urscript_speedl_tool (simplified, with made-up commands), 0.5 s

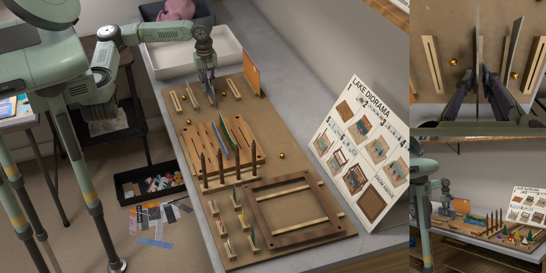R -80 1052 1621, 0 100 0, -97 0 -26, 20. Base. Camera 1126, -6 63 77, 100 9 0

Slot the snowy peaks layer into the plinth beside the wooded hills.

speedl(in_tool([0.000, 0.000, 0.001, 0.00, 0.00, 0.00]), a=5)
rq_move(255)
set_base([0.000, 0.000, 0.000])
